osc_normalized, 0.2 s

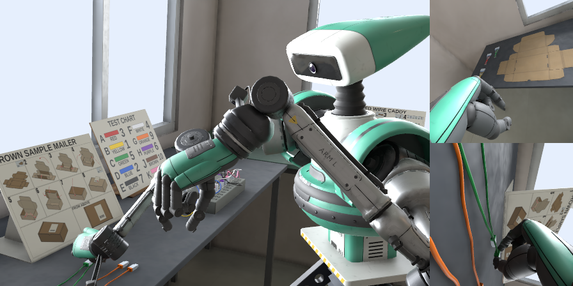R 559 -284 29, -33 -74 -59, 89 -45 6, 2, tips 14 36 123, 16 60 125, 7 45 63, -10 42 57, -22 42 51. L 429 327 359, 4 -13 -99, -100 -4 -3, 9, tips 15 -30 124, 15 -64 125, 6 -44 74, -10 -40 66, -21 -39 59. Base. Camera 524 1052 635, -18 -96 -21, -98 18 6

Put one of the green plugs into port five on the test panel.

[0.000, 0.000, 0.000, 0.000, 0.000, 0.000, 0.99, 0.000, 0.000, 0.000, 0.000, 0.000, 0.000, 0.000, -0.002, 0.007, 0.001, 0.001, 0.007, 0.004, 0.000, 0.007, 0.000, 0.000, 0.000, 0.000, 0.000, 0.000, 0.81, 0.000, 0.000, 0.000, 0.000, 0.000, 0.000, 0.000, 0.000, 0.000, 0.000, 0.000, 0.000, 0.000, 0.000, 0.000, 0.000, 0.000, 0.000]
